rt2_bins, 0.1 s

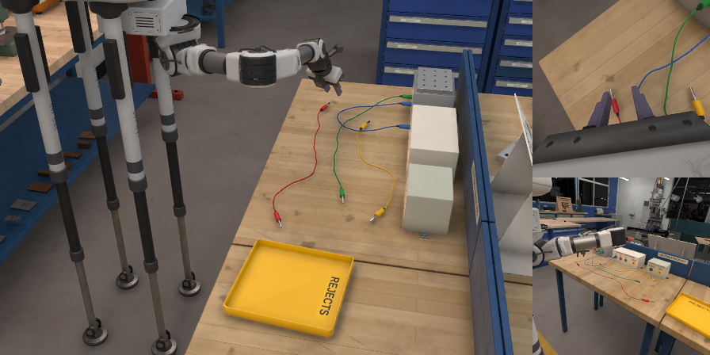R 680 243 77, 26 51 -82, 90 -44 1, 36. Base. Camera 845 -1646 971, -17 82 -55, 98 20 -1

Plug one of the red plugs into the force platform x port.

0 122 127 125 129 128 130 171 128 128 128
